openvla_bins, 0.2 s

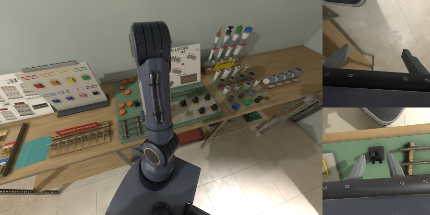R -54 105 751, 5 71 70, -96 23 -17, 44. L -463 494 239, 0 58 81, -41 74 -53, 110. Base. Head -66 54. Camera 745, 0 -58 -81

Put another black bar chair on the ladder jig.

127 136 140 128 128 127 103 128 128 128 128 128 128 255 128 128 128 128 128
